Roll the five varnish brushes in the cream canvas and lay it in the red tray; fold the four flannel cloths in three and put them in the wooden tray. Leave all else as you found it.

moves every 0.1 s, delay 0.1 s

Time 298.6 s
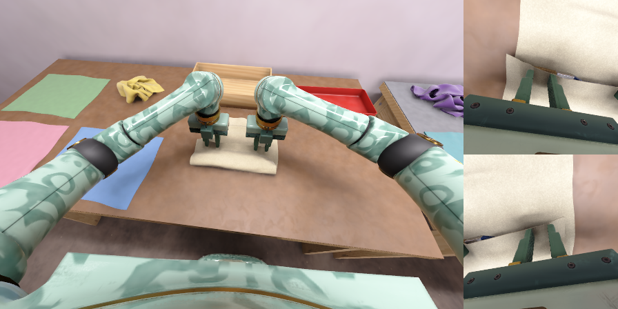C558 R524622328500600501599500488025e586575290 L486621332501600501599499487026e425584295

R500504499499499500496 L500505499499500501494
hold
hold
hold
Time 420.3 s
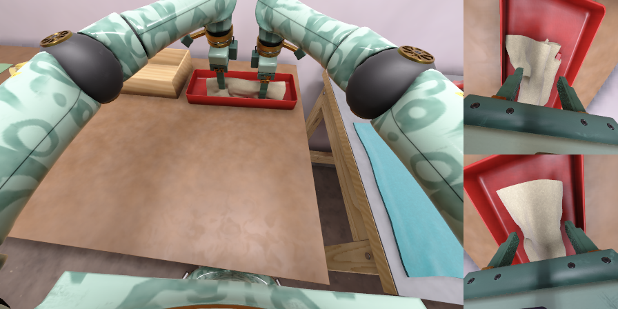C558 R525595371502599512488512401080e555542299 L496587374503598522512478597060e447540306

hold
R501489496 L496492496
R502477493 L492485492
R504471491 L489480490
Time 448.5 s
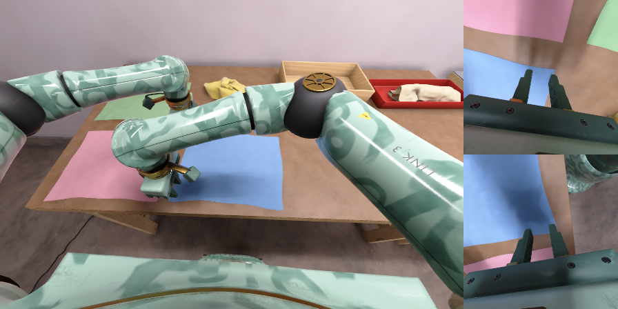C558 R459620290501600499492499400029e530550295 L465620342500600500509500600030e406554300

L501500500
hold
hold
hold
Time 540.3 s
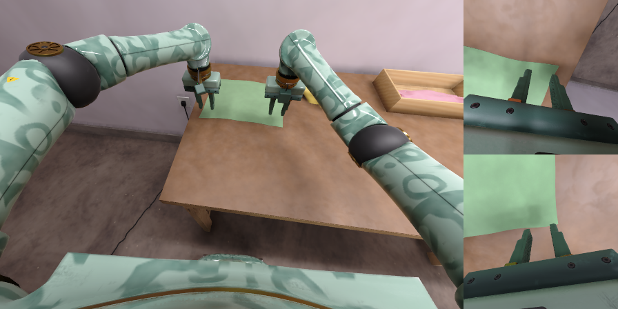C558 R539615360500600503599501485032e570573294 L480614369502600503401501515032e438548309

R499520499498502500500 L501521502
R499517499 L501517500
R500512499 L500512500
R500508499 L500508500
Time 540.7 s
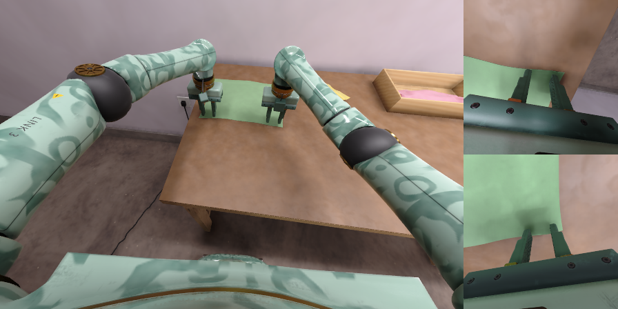C558 R539623360500600500599500483032e568575293 L480623370500600500401500516032e444554308

L500504500
hold
hold
R500501492 L499503492
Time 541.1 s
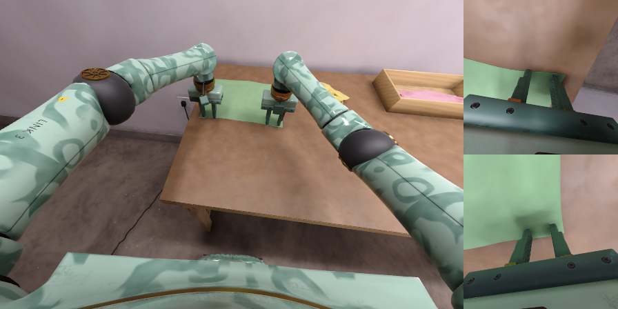C558 R539624360500600500599500483032e568576294 L480624370500600501401500516032e445554308

R499501484500499500500 L499503483
R498501477 L498502475e468491501
R498501473499499500500 L497502471
R498501470499499500500 L497502468499499500500
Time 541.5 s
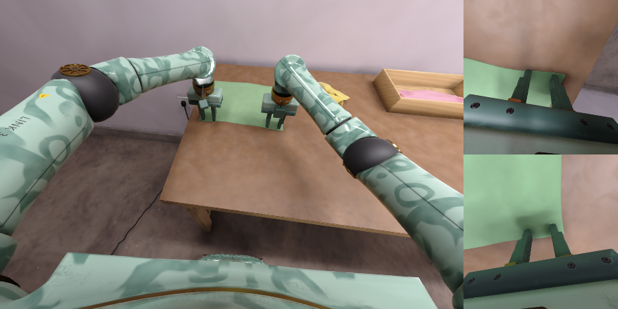C558 R538624353500600501599500484032e574582289 L480624363500600501401500516032e433551308

R498501468 L497502465
R497501466499499499500 L497502462499499500500
R497501464499498500500 L497501460499498500500
R497501462 L497501459
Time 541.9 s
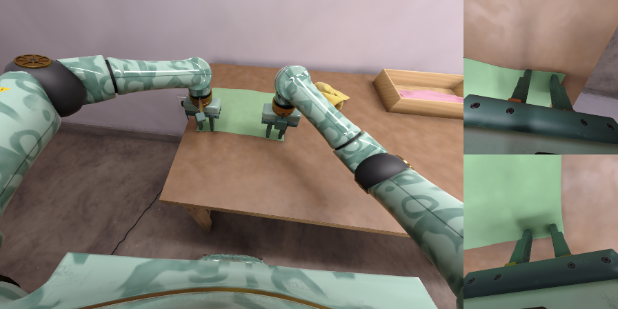C558 R537624340500600501599500485032e583587283 L478624349501600501401500515032e421547307

R497501461499499500500e519508486 L497501458499499500500
R497501460499499499500e517507487 L497501457499499500500
R497501460 L496501457
R497501460499498500500 L497501457499499500500
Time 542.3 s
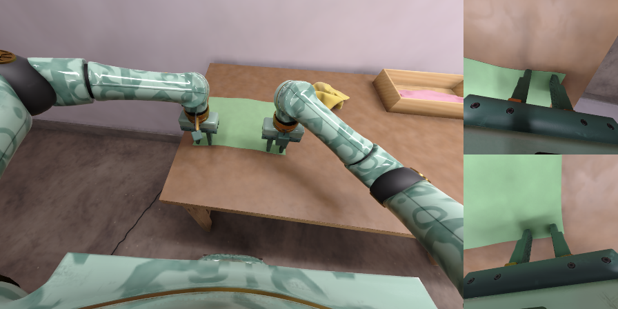C558 R536624324500600501599500487032e591589278 L477624332500600501401500513032e413545304

R497501460 L497501458499498500500e489492496
R497501461 L497501458
R497501462499499500500 L496501459499499500500
R497501464499498500500 L496501462500499500500
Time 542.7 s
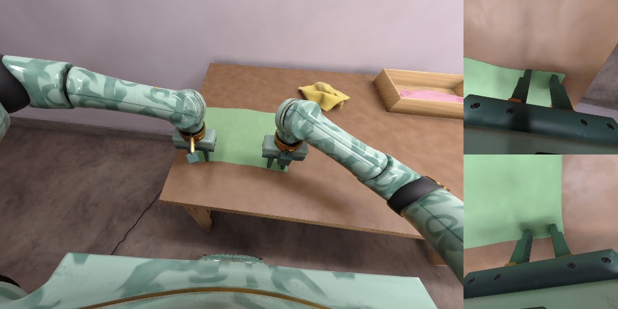C558 R535624309500600501599500488032e597589273 L476625315501600501401500511032e408542303

R497501466e507502492 L497501464
R497501468 L498501466499499500500
R498501471499499500500 L498500469
R498501475 L498501473499499500500
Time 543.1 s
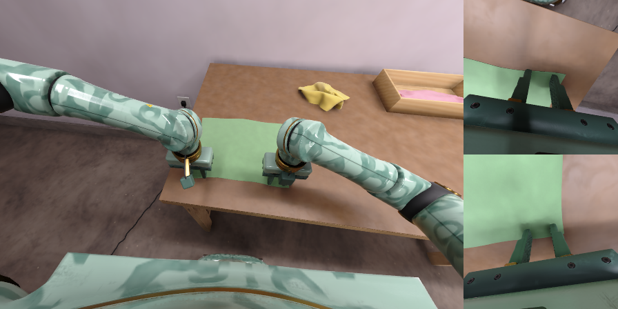C558 R534625295500600501599501490032e600590271 L474625301501600501400500510032e407542302

R498501479 L498501478
R499501486 L498500486
L499501494
L500501498
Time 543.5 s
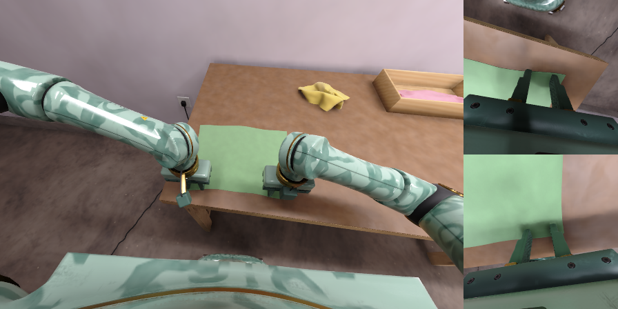C558 R533625288499600501600501491032e601589270 L473625294500600500400500509032e407542302

hold
R500499499 L500499499500499500500
R498492500 L500492502
R495483501 L500484507500501500500
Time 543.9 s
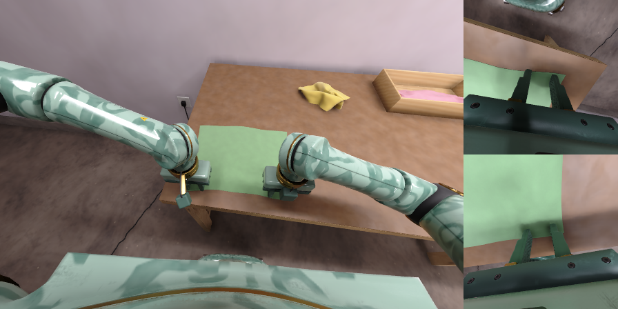C558 R533624288500600500600500491032e601589270 L473624294500600500400500509032e407542302

R489479502500506500500 L500479513500506500500
R485480503500513500500 L500481517500512500500
R482484503499517500500e485484522 L500484519500516500500
R482488503499519500500e484487519 L499488519500517500500
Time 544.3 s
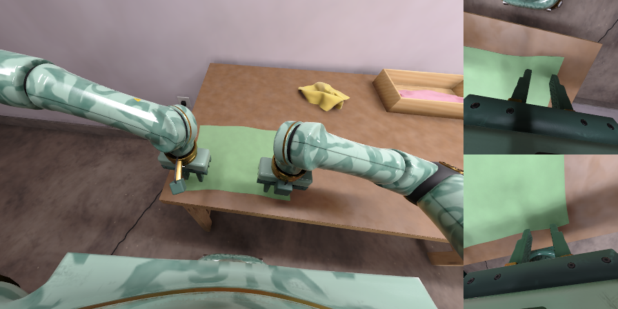C558 R527616289500600500597500476032e597580281 L474616300500600500403500523032e405536301

R481491503500519500500e483488517 L499490519500518500500
R480492503500519500500e483488516 L500492519500519501500
R480493503500519500500e482490515 L500494519500519501500
R480494504500519501500 L500495519500518500500
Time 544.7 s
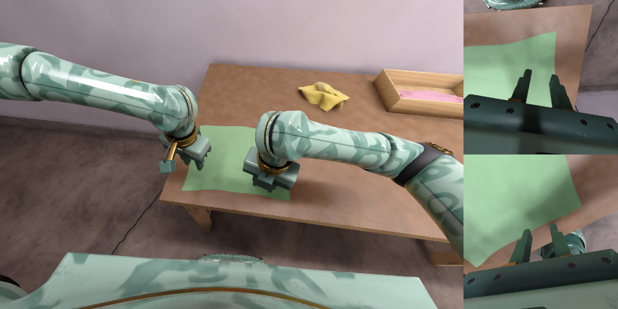C558 R519613291500600499587499450032e590576288 L474613309500600500412500548032e405535301

R479495504500519501500 L499495520500518500500
R478496504500519500500 L499496520500518500500
R478497503500519500500 L500497520500518500500
R478498503500518500500 L500498520500518500500
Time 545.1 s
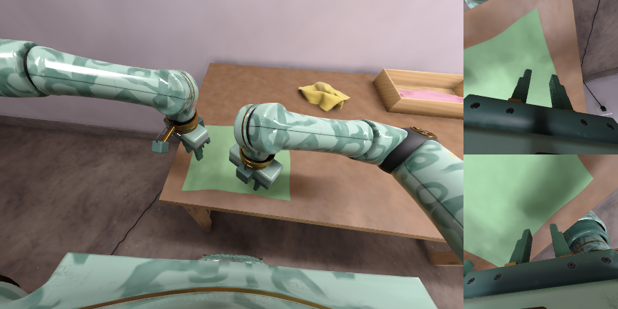C558 R510611292500600499569499428032e581571293 L474611317500600500428501569032e405537301

R478499503500518500500 L500498519500518500500
R477499503500519501500e479497506 L499499519501519500500
R477499503500519501500e479498505 L500500520501519500500
R476500503500519500500e478497504 L500501520500518500500
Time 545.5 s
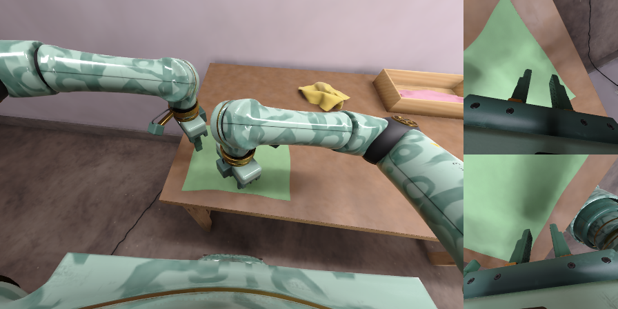C558 R501611294500600499547499412032e573569296 L474611326500600500449500586032e407539302

R475502504500519500500 L500501520500518500500
R474502504501519500500 L499501520500518500500
R474503503500519500500 L499503520501518500500
R472504504500519501500 L500503520501518500500
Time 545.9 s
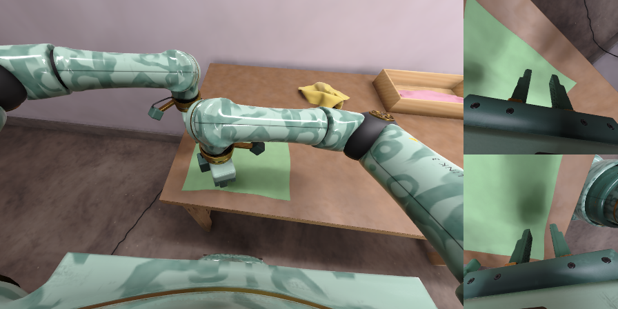C558 R492612295501600499525499403032e565567297 L474611333500600499470501596032e409541303

R470506504500518501500 L500505520500518500500
R469507504501518500500 L500506520500519500500
R467509504501515500500e468505495 L500508520500519500500
R466511503500512501500 L500510521501517500500
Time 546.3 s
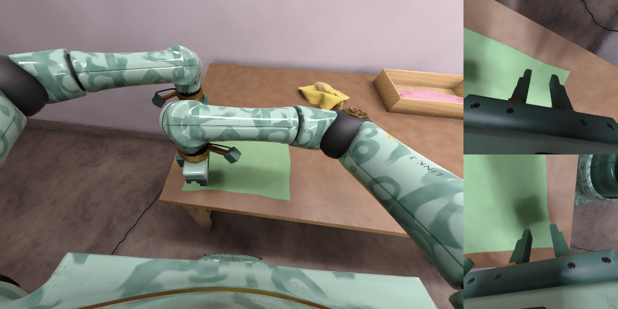C558 R479615297501600499498499400032e553566297 L474614342500600499497501600032e412545304

R471512502 L500513519501511500500
R478510502501502500500 L500513516
R487506500 L500509508
L500503503
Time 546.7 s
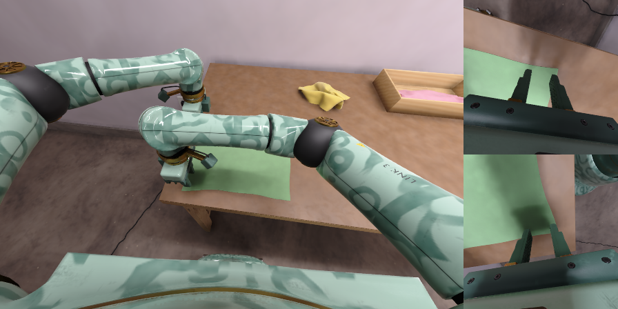C558 R468619298501600498490499401032e539569293 L474619350500600499510501599032e418551305

hold
R501499500500500501500
R500500500500500501497 L501500499500500500497
R499504499 L500503500500500500497
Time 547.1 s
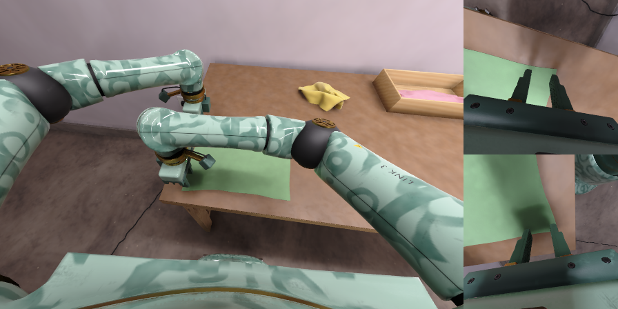C558 R467619299500600499490499401032e540569294 L474619350500600500510500599032e418551305

R499508498 L500507500
R499510497 L500509501
R499510497 L500509501
R499509499 L499509500
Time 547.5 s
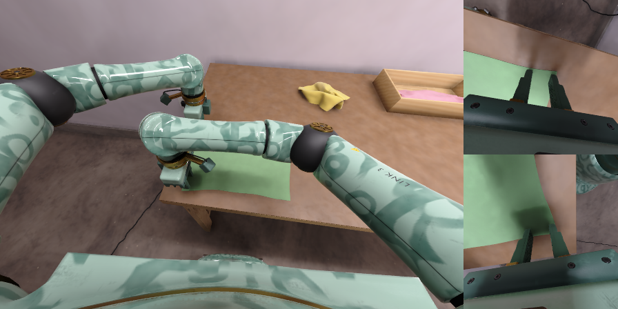C558 R467622298500600499490499401029e540571293 L474622350500600500510500599029e418552305

R499508499 L499509499
R500505499
R500503499500500500494 L500503499500500500494
R500503501 L500503499500500500500
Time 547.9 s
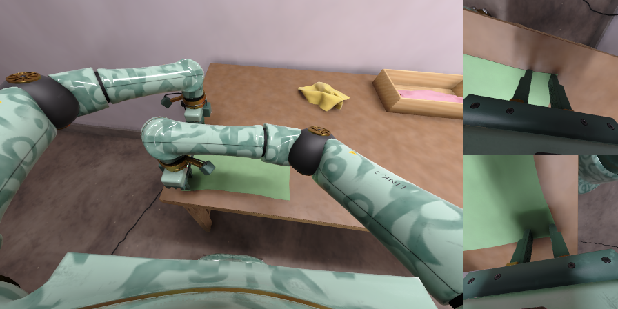C558 R467625298500600499490499401027e539573292 L474624351500600500510500599024e419554305

R500503502 L499503497500500500495
R501503502500500500495 L499503497
R501503503 L499503497500500500494
R501503503499500500494 L499503496
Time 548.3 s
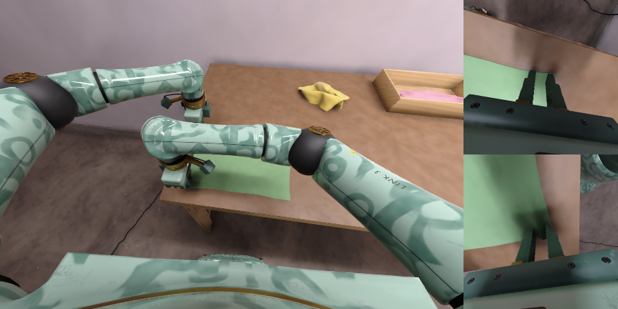C558 R467625299499600500490500401019e539572292 L474624350501600501510499599013e418554305

R501503503 L499503497500500501496
R501503502500500499496 L499503497
R501503503 L499503497499500500497
R501503503500500500497 L499503496
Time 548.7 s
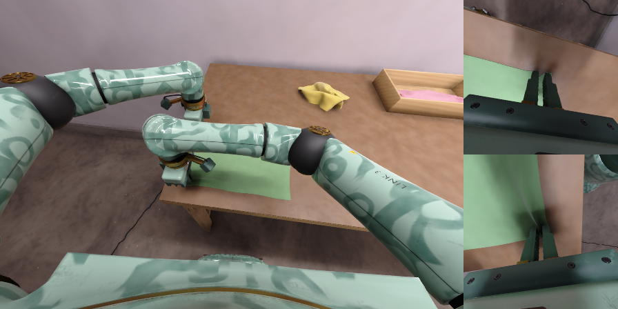C558 R467625300500600499490499400008e539572292 L474624349500600501510499599003e417554305

R501503504 L499503497500500500497
R501503503500500500497 L499503497500500501500
R501503503 L499503496
hold
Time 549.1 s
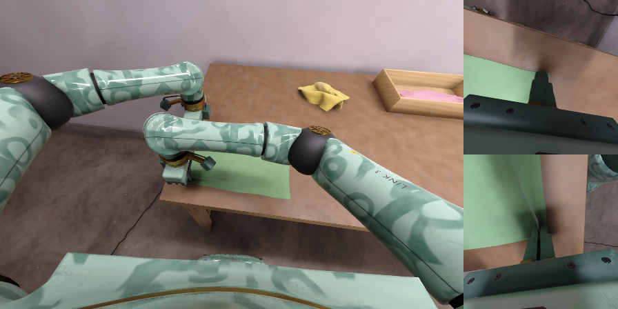C558 R467625301500600499490499400002e539572292 L474624347500600501510499599000e416554305

R501503502500500500504
hold
hold
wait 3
R500503499500501499510 L499503501499500500510
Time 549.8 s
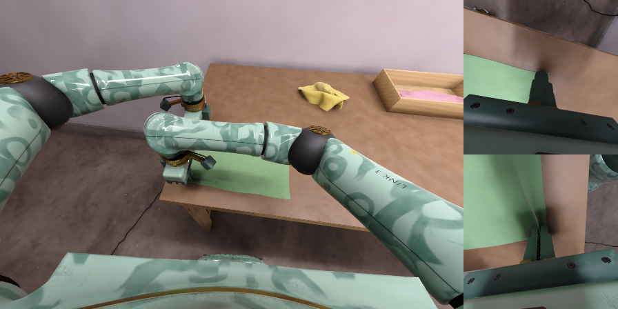C558 R467625301499600499490499400002e539572292 L474624347500600501510499599000e416554305

R500503498 L499503502499500500512
R500503497501500500500 L499503502
R500503496501499500506 L500503503499500501506
R500503495500500500500 L500503504
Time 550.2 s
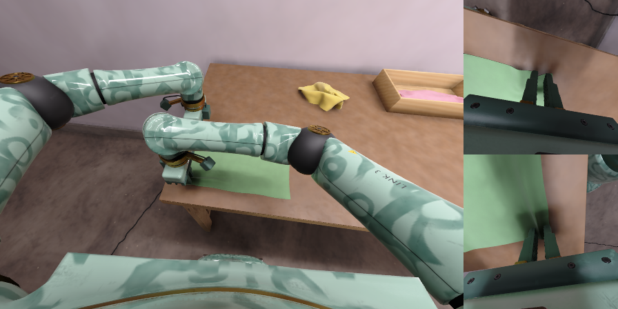C558 R467625301500600500490500401012e539572292 L474624348501600500510500599012e417554305

R500502496500500500506 L500503504499500500507
R500502496 L500503503
R500502496500500500506 L500503503500500500506
R500502496 L500503503
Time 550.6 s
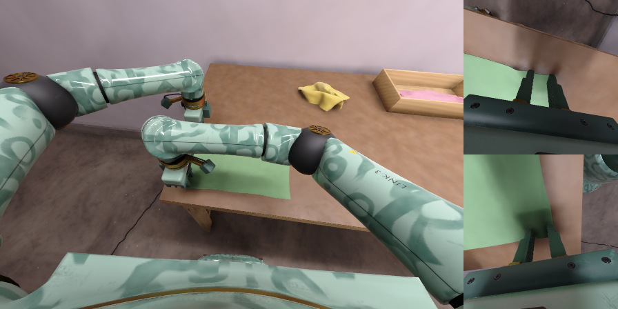C558 R467625299500600501490501401030e539572292 L474624349501600499510501599030e418554305

R500502496 L499502503499500501500
R500498497 L499499502500500501500
R500495498498500500500 L499496501501500500500
R500495499 L500495500
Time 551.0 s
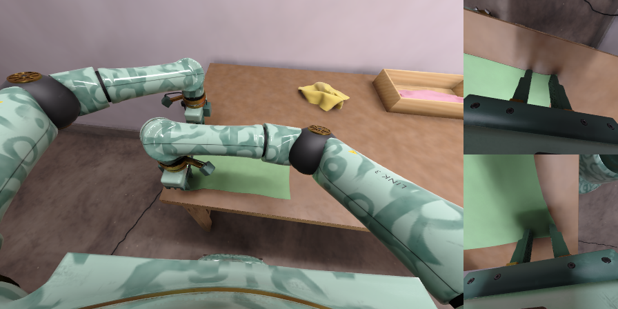C558 R467624298500600500490500401030e539571292 L474624350500600499511501599030e418554305

R500497500
hold
L500500500
hold
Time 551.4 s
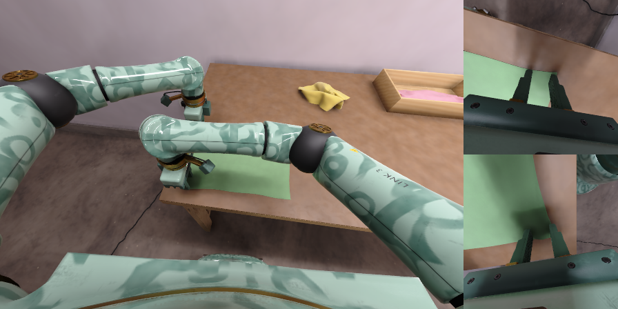C558 R467623298500600499490499401030e539571292 L474623350500600500510500599030e418553305

R499501501 L500501499501500500500
R498502502
R498505501 L500504499
R499506500 L500506499
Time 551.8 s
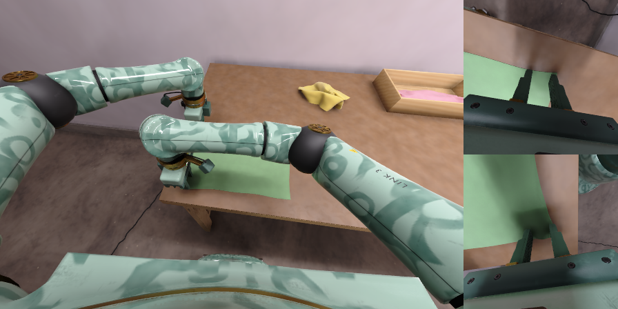C558 R466624298500600499490499401030e539572292 L474623350500600501510499599030e418554305

R500505500 L500505499
R500503500500500500494
R500503501
R501503502500500500494e500505498
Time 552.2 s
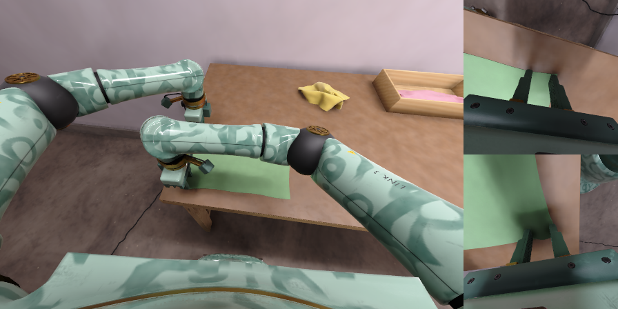C558 R466625299500600499490499401024e538572292 L474624350500600501510499599030e418554305

R501503502
R501503502499500500494
R501503503
R501503502500500499496
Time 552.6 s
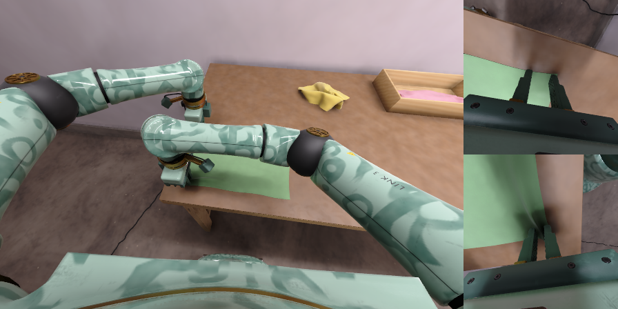C558 R466625300499600499490499401013e538573292 L474624350500600501510499599030e418554305

R501503503
R501503503500500500497
R501503503
R501503502499500500497
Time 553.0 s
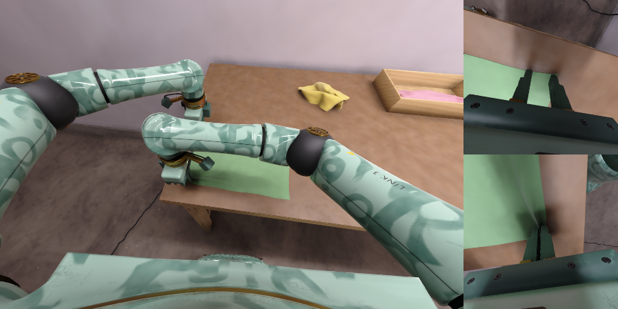C558 R466625301499600499490499401003e538573292 L474624350500600501510499599030e418554305

R501503503
R501503503
R501503503500500499504
L500503500500500500494
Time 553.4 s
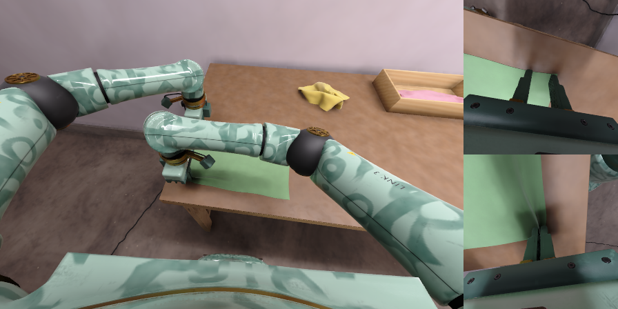C558 R466625302499600498490498401002e538573292 L474624350500600501510499599030e418554305

L500503499
L500503497500500500494
L500503497
L499503497500500500494
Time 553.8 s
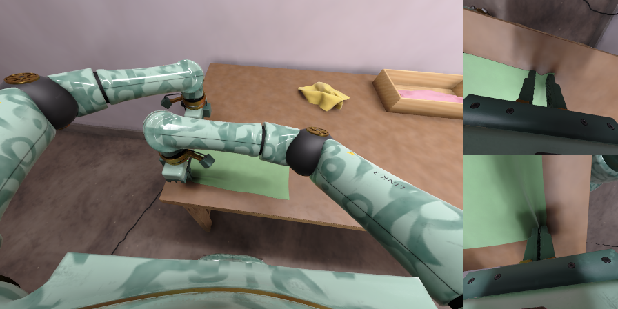C558 R466625302500600499490499400002e538572292 L474624350501600501510499599019e418554305

L499503497
L499503497500500501496
L499503496
L499503497500500500497
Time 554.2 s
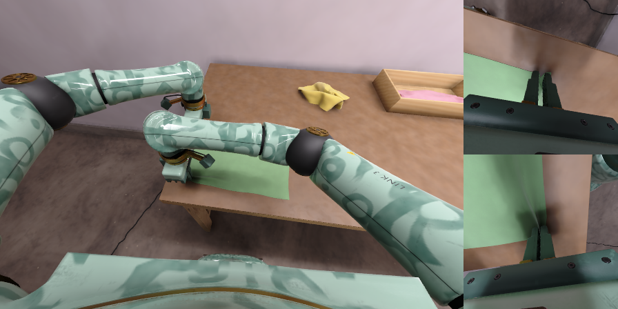C558 R466625302500600499490499400002e538572292 L474624349500600501510499599008e417554305

L499503497
L499503497499500500497
L499503496
L499503496
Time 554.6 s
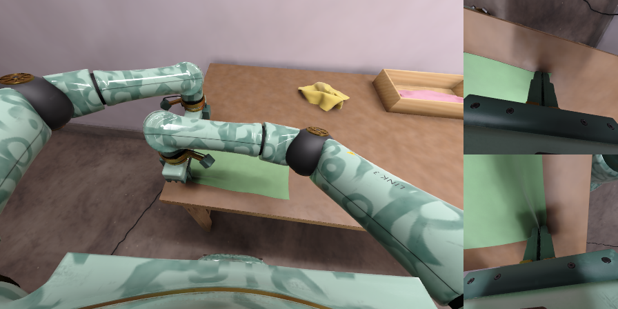C558 R466625302500600499490499400002e538572292 L474624348501600501510499599001e416554305

L499503497500500501504
hold
hold
hold
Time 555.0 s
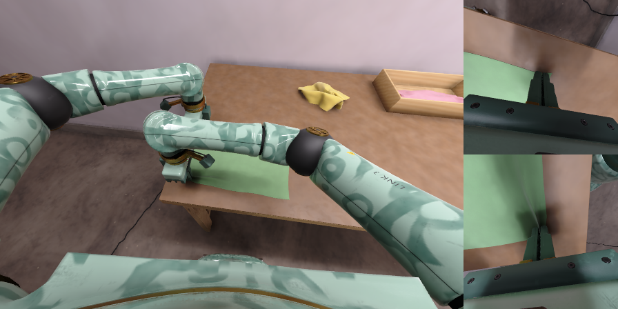C558 R466625302500600499490499400002e538572292 L474624347500600501510499599002e416554304

hold
R507495500 L505495499
R513487499501500500500 L511487498
R518481498 L517480499
R520479497 L519479497
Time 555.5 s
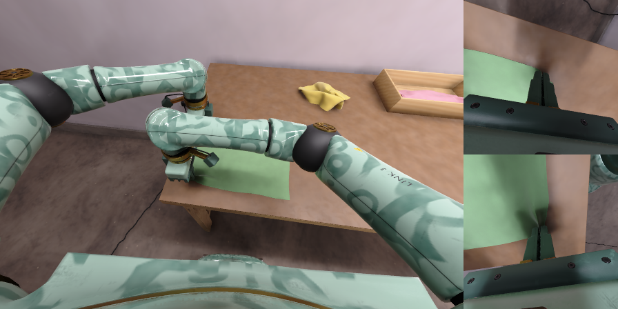C558 R471620302500600500490500400002e543570294 L477620346500600501510499599002e418551305

R521478498 L521478498
R523477498 L523477498
R525475498 L525475498
R527474497499501500500 L525474497
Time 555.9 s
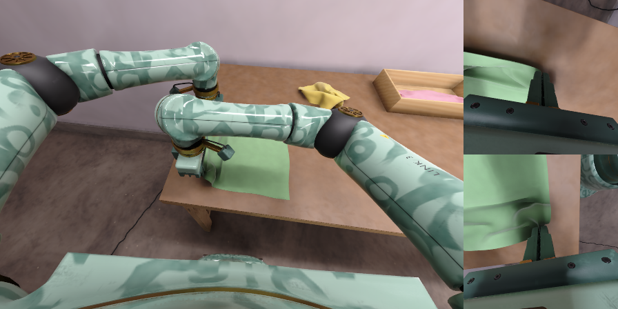C558 R480611301499600500490500400002e553563298 L487610345500600501510499599002e425546307

R527473497e525482506 L526473497500500499500
R527473497e525481505 L526473498
R527473497500500499500e525478504 L527473498
R528473497e525477503 L527473497499501500500
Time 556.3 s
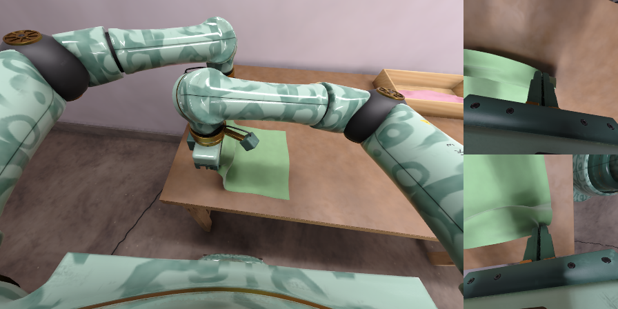C558 R491600300499600500489500401002e564555300 L498599345500600501510499599002e434540309

R527473497 L526473497
R526473497 L525474497
R525474497 L524475498
R525476497 L523476498
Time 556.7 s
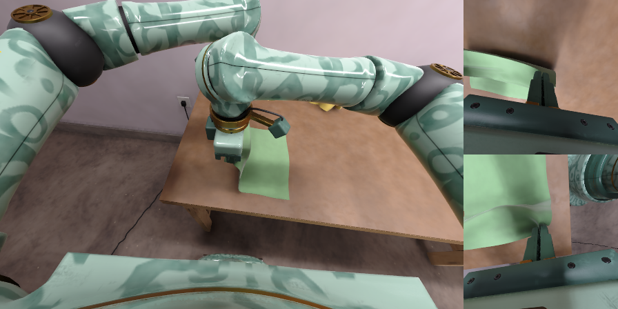C558 R501590299500600500489500401002e572548301 L507590344500600500511500599002e441535309

R523478497 L521478498
R521479498 L519479498
R518481498e516487496 L517482498
R516485498 L515485498
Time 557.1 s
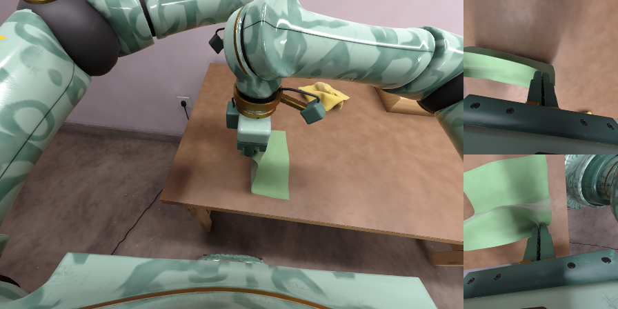C558 R510581298500600500489500401002e581540299 L515581343500600500511500599002e451530308

R515496498 L514497498499500499500
R515506498 L514507498499500497500
R516515497 L516515498500500496500
R518517497 L519517497500500497500
